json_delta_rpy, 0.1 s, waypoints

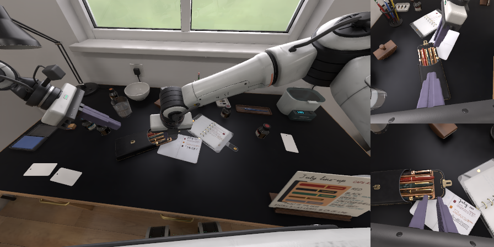R 467 38 56, 33 12 -94, 12 -99 -8, 22. L 454 223 153, 15 -56 -81, -97 -25 0, 0. Base. Camera 148 -5 484, 67 -4 -74, -7 -100 0

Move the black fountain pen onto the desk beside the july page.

{"right": {"position": {"x": -8.2, "y": 9.4, "z": -3.0}, "rotation": {"roll": 16.3, "pitch": 2.1, "yaw": -32.5}}, "left": {"position": {"x": 0.1, "y": -0.8, "z": 0.1}, "rotation": {"roll": 0.4, "pitch": -0.2, "yaw": -0.3}}, "base": {"forward": -0.1, "left": 0.0, "turn_left": 0.0}}
